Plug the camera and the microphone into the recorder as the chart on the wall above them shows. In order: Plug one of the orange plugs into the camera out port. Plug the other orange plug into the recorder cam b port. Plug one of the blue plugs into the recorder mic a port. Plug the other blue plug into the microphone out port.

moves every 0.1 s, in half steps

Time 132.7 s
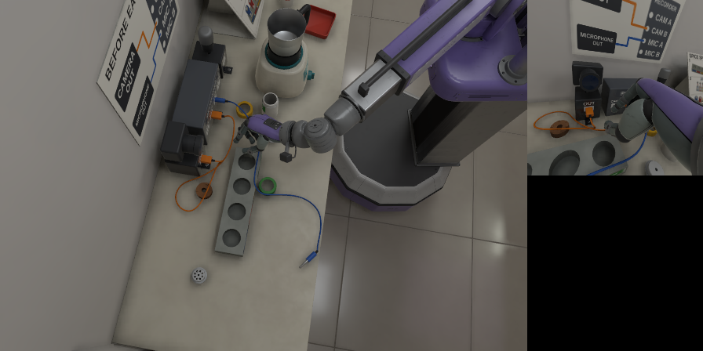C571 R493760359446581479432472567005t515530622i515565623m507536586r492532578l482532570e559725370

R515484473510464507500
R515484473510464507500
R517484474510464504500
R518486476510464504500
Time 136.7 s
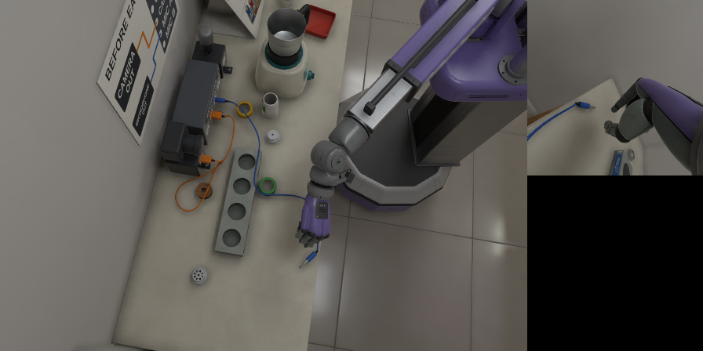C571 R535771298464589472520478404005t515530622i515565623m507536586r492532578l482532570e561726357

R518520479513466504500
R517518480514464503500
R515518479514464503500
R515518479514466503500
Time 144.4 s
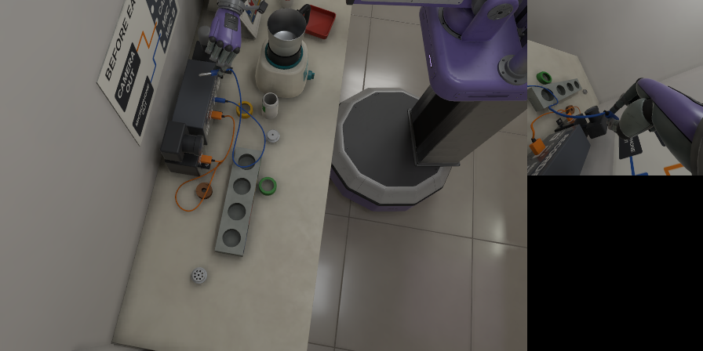C571 R479728398459579454517457412000t512537622i518559622m507533570r492529564l483531556e516700446

R512548599503514489500
R516554595503516489500
R522562586503518492500t505515494i501486496
R529570582503520492500
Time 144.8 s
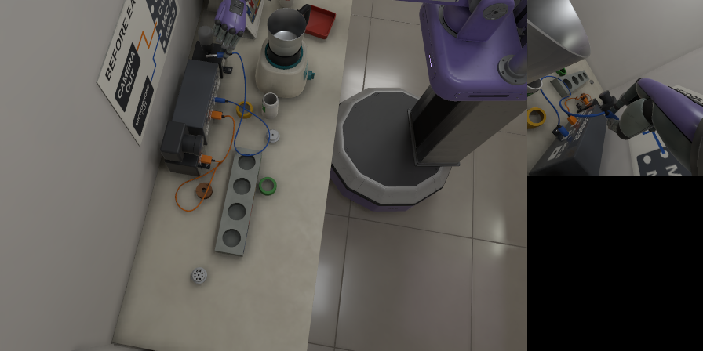C571 R482739418460582459504457410000t513537622i517560622m507533570r492529564l483531556e522708461

R533576572504520490500
R536582563504522490500
R538582552506522491500
R536576541504520493500
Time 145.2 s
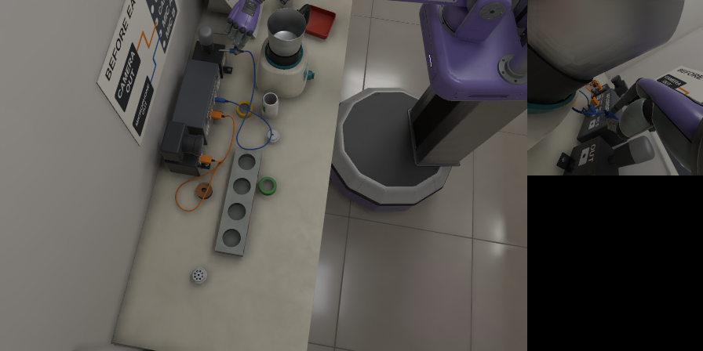C571 R489756431460585466488458410000t513537622i517559622m507533570r492529564l483531556e534721470

R527560530506516494500
R520544520504512496500
R513524510503508497500
R507510504t504513495i501489497m500500499
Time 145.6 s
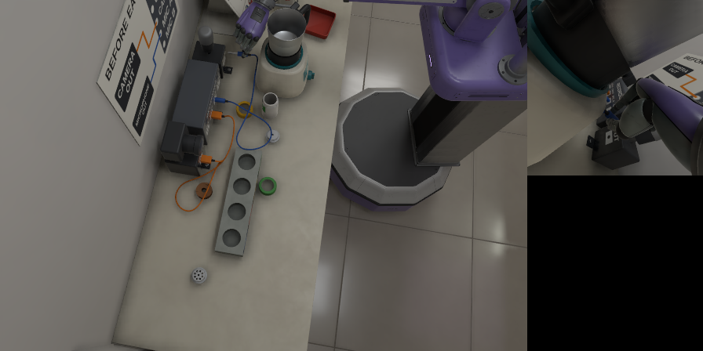C571 R493766436460587472478461411000t513537622i517559622m507533570r492529564l483531556e540728471

Rt503508497i500494498
Rt503506498i500496499m500499500
Rm500500501r500500499l500500502
R501498501i501494499m500500502
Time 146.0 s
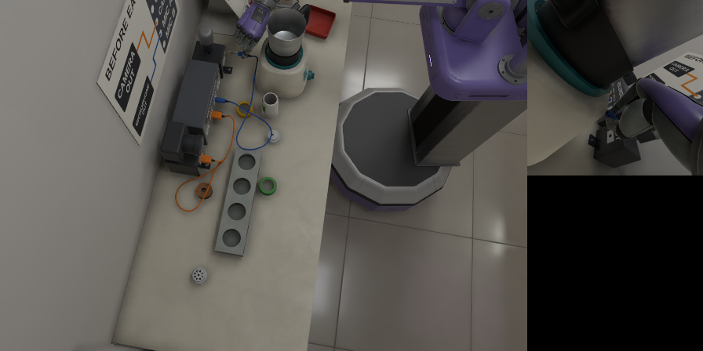C571 R493767436460587472477461411000t515537622i516561622m507532570r492529564l483531557e541728471

Rt501507498i501493498
R499504501
R497514500
R496524499
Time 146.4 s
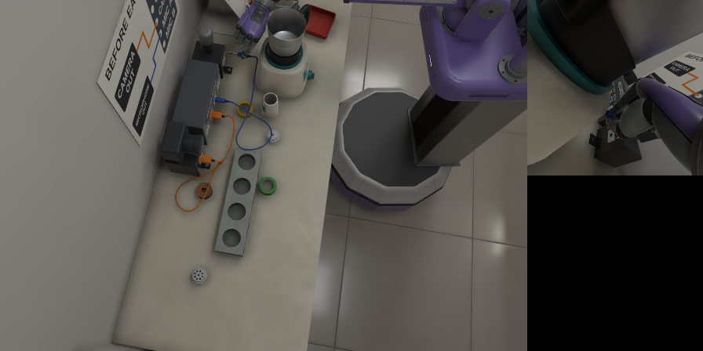C571 R493768436460587472477461411000t514536622i516560622m507533572r492529564l483531557e540729471

R494526500501498501500
R494526500
R494528500t500508498i501493499m500500501r499501500l501500502
R496526499499500501500
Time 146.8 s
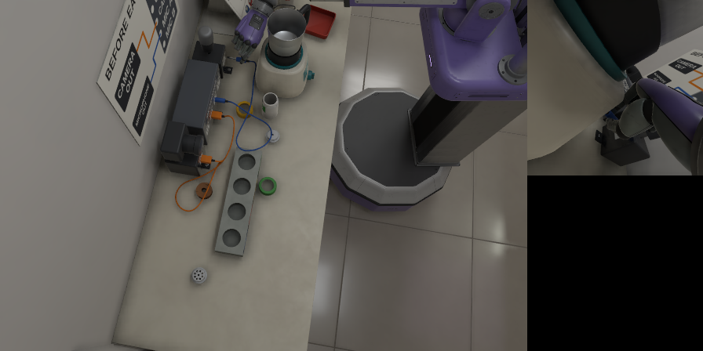C571 R491774436460587472479462410000t514537622i516560622m507533572r492529565l483531558e538734471

R496520501
R499514501
hold
R500500500
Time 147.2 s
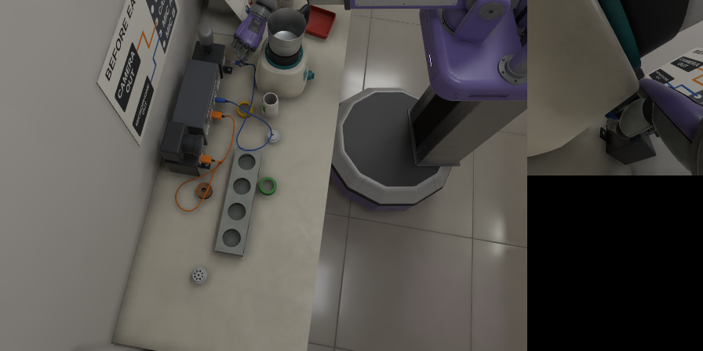C571 R491778436459587472479461410000t513536623i516559622m507533573r492530566l483531558e538737471

hold
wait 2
R500498500
R499496499500500497500
R496496499
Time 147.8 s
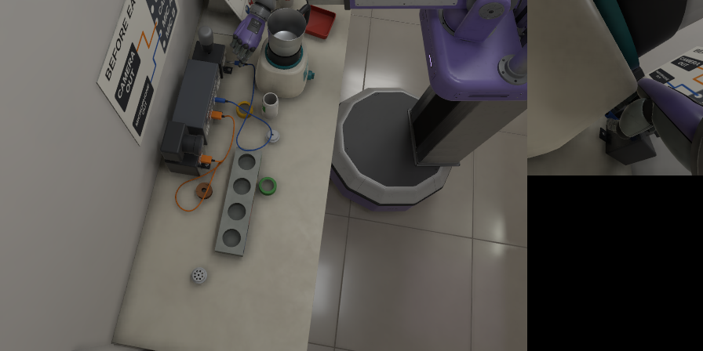C571 R490777435460587472478461410000t513536623i516559622m507533573r492530566l483531558e537737471

R496498501
R496500501
R496500501
R496498501
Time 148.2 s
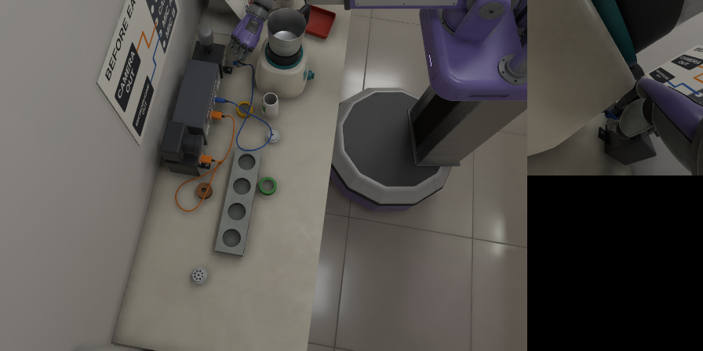C571 R489778435460587472478461410000t513536623i516559622m507533573r492530566l483531558e536737471

R494498503
R497498503
hold
hold
Rt500509497
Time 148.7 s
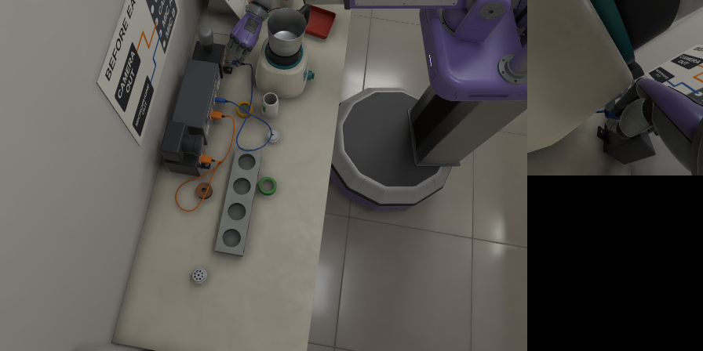C571 R488777436460587472478461410000t513536623i516559622m507533573r492530566l483531558e535737471

hold
R503500500
hold
R501498499
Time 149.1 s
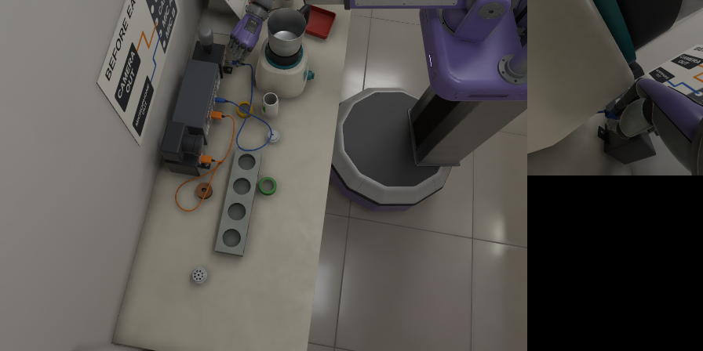C571 R488778436460587472478461410000t513536623i516559622m507533573r492530566l483531558e535737471

hold
hold
R500498503
R497498503
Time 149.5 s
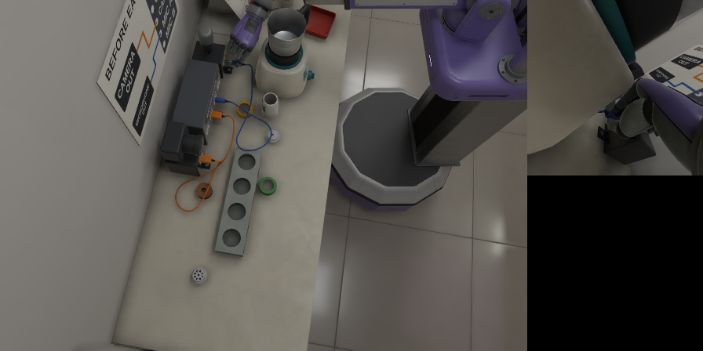C571 R488778435460587472478461410000t513536623i516559622m507533573r492530566l483531558e535737471

R494498503
R493498501
R493498501
R492498503t500509497i501492498
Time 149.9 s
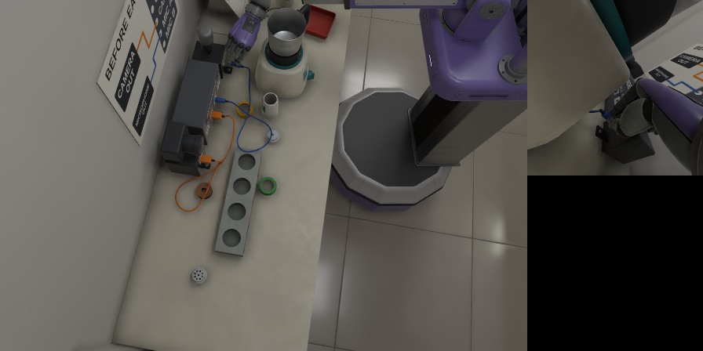C571 R487777436460587472478461410000t513541621i517555621m507533573r492530566l483531558e533737471

R492498503t503508498
R493500501t503508498i501496499
R494500500t503509498i501495499
R494500500t502511497i501493498m500500499r500500498l501500500
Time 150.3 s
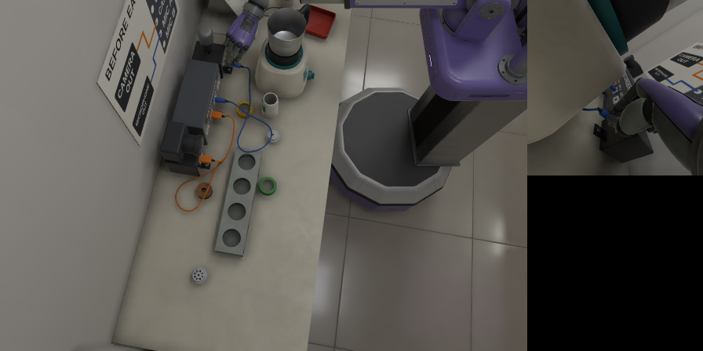C571 R485777436460587472478461410000t515543621i517554620m507533573r492530566l483531558e532737472

Rt501513496i501491497m500499498l501500499
Rt502515494i502489496r500499497
R497502500t502516493i502487495m500499498
Rt502517492i502486494
hold
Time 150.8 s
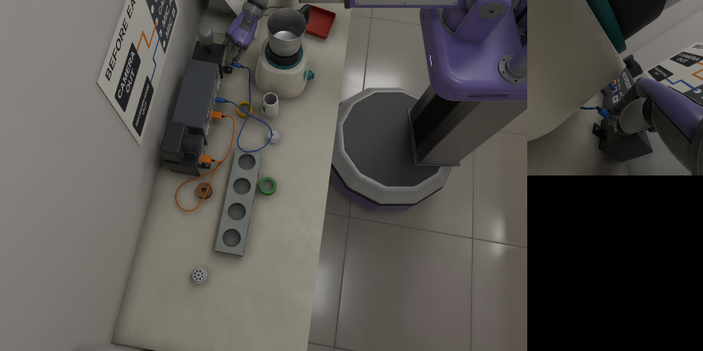C571 R485777436460587472478461410000t515544621i517553620m507533572r492529564l483531557e531737472

hold
R501496501
R504492501
R511494500500498506500t502509495i501492497m500500502r500500502l500500502
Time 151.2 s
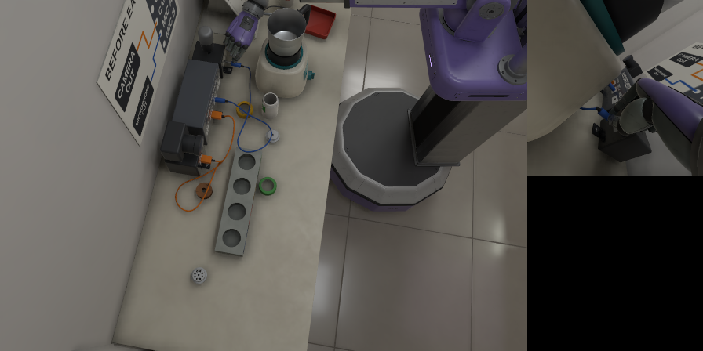C571 R485776437460587472478461410000t514544621i517553620m507533572r492529564l483531557e532736472

R518496498501496510500t502496499i500503501m500501510r500499506l500501509
R523500497501496513500t501487500i498511502m500500511r499501509l500501509
R520500497501496513500t500487501i498511502m500503511l500501510
R513500499t500491501m500503507r499501504
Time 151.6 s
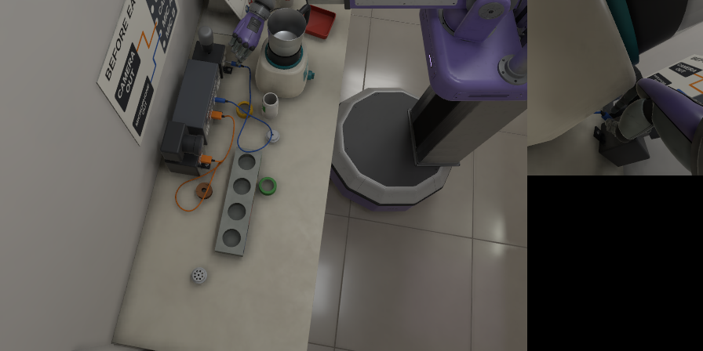C571 R489776436454584472484461409002t515532621i516564622m507535584r491530574l482531567e537737471

Rm500502504r500501503
Rr500501502
Rr500501502l500501502
Rr500501501
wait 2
R501504499
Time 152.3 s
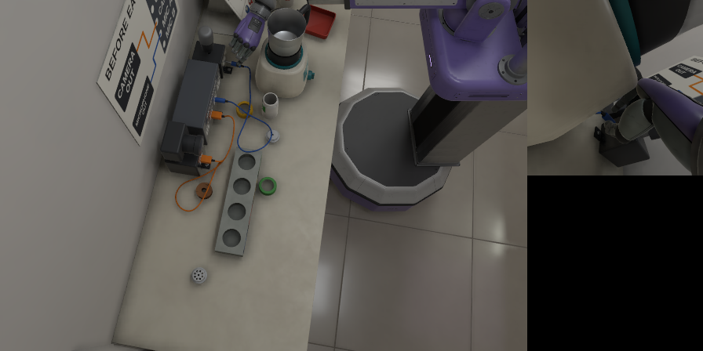C571 R489776436454584472484461409005t515530622i515565623m507536586r492531578l482532570e537737471

R500510497
R500514497
R500512497
R501512496500498500500
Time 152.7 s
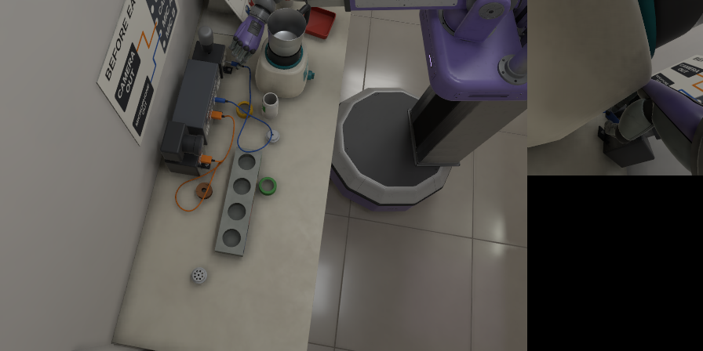C571 R489779435454584472484461409005t515530622i515565623m507536586r492531578l482532570e537739471

R501510496
R500506497
hold
hold
Rt500503500i501497499
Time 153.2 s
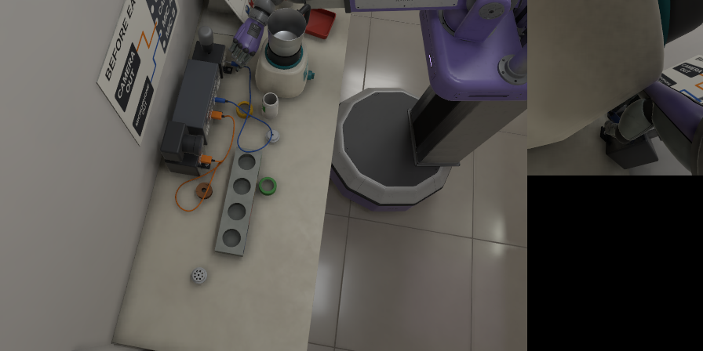C571 R489781434454584471485461409005t515530622i515565623m507536586r492531578l482532570e536741470

Rt500505500i501495499
Ri500499500
Rt500504500i499503501
Rt500504500i500502500
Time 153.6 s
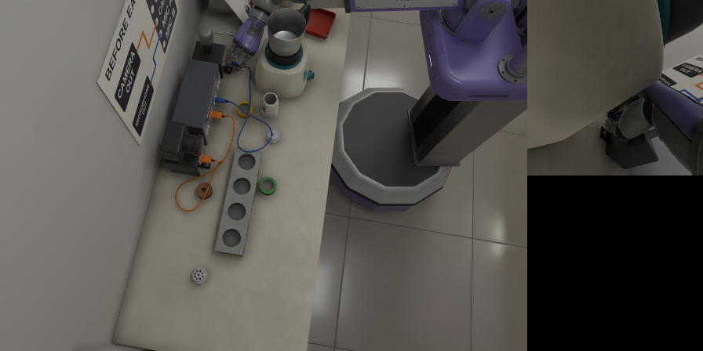C571 R489781434454584471485461409000t515534622i516562622m507536586r492531578l482532570e536741470

Ri500498500
Rt500504500i500499500
Rt500499500
Rt500506498i500498500
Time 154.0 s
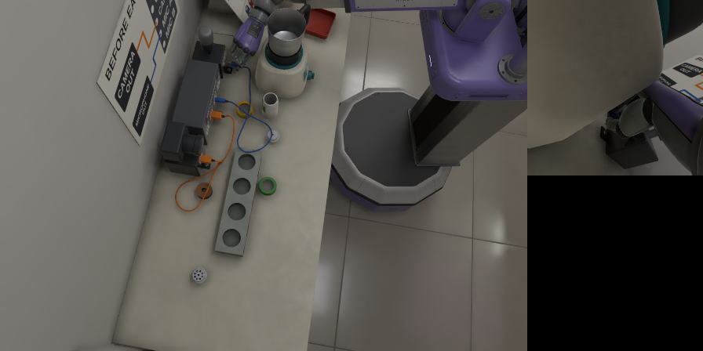C571 R489781434454584471485461409000t515537622i516564622m507536586r492531578l482532570e536741470

Rt502518492i503485496m500499497r500499496l501499498
Rt504528486i505474491m500498496l502499496
Rt504529484i505471489m500498496r500499496
Rt504530484i506471488m500498496r500499496l502500496
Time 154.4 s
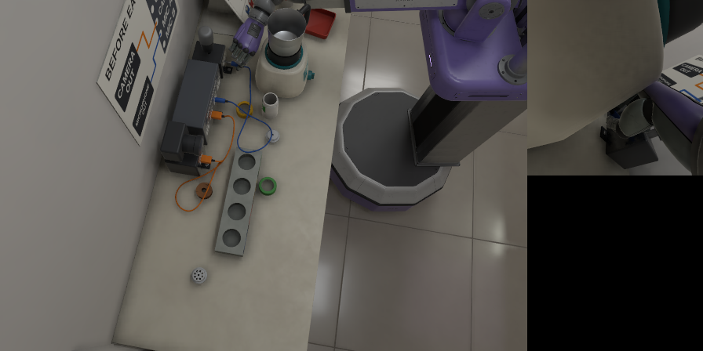C571 R489781434454584471485461409000t516539621i516561622m507535584r492530575l483531567e536741470

Rm500498496r500499496l501499496
Rm500498496r500499496l501499496
Rt504531483m500499496r500499496l501499496
Rm500499496r500499496l501500497
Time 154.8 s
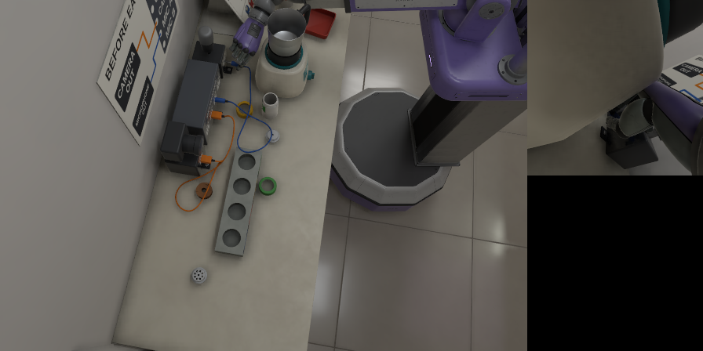C571 R489781434454584471485461409000t516539622i516560622m506534580r492529570l483530561e536741470

Rm500499496r500499496l501500497
Rm500499496r500499496
R501498501500500497500t505534479i506468485m500499496r500500496l500501498
R501494504500496494500t505535479i507467485m501499496
R500492506499494493500m501499496
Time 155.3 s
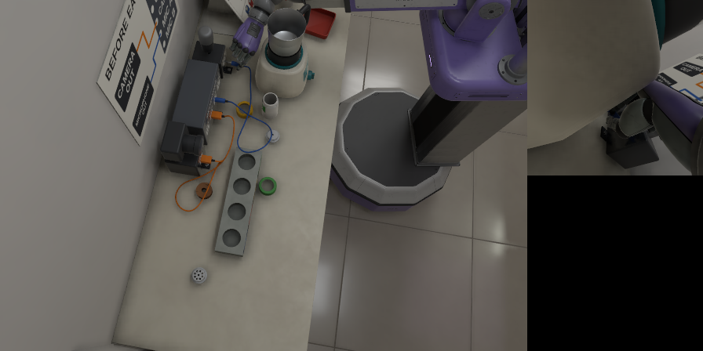C571 R489781434455585471485461409000t516539621i516560622m506532575r492528566l483531557e535740471

R499492507500494492500m500500496r500501497
R497494506499496493500
R496494504
R494496503
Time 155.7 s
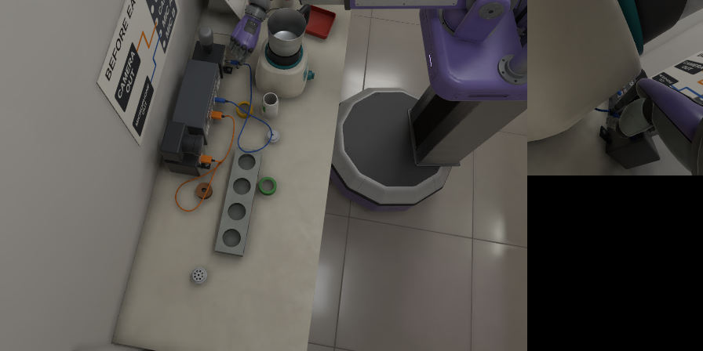C571 R488779435461587469486461409000t516539622i516560622m507532571r492529564l483531556e532739472

R493498501
R490498501
R489498503
R490500504
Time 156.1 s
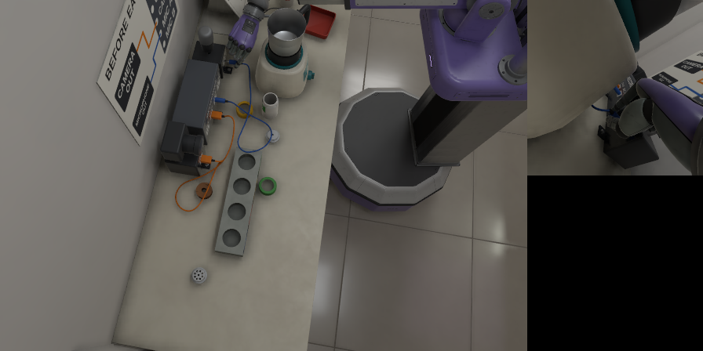C571 R487779436461587469486461409000t516539622i516560622m507532571r492529564l483531556e531739473

R492500503501498501500
hold
hold
hold
hold
